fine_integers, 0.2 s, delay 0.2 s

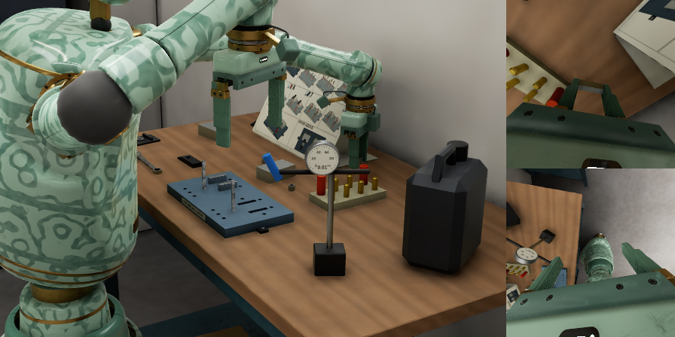R 397 -333 333, -1 0 -100, -61 -79 0, 110. L 623 305 51, 1 1 -100, 45 89 1, 42. Base. Camera 434 -1515 716, -3 94 -35, 100 3 -1
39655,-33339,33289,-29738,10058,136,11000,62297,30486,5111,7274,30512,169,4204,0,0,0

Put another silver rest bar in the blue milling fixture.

39659,-33364,33285,-29739,10057,126,11000,54209,24407,7657,10181,29750,-70,3210,8,1,2
